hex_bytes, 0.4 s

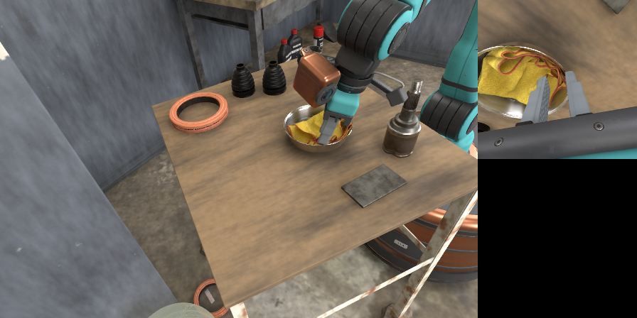R 121 420 491, -25 97 7, -28 0 -96, 22. Camera 1297, -9 69 72, 99 13 0

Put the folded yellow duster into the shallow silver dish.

8037FF80F800800800CCC
